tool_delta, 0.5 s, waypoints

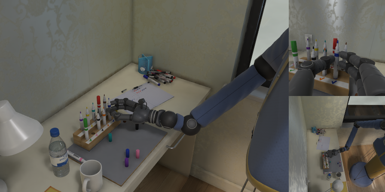R -121 803 1094, -95 2 32, 32 -1 95, 9, tips 0 -16 177, 15 15 178, -15 15 178. Base. Camera 922, 2 56 83, 100 -3 0

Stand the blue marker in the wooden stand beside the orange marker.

R476500501500500500491t500504498i500497498m500496499 B500500500
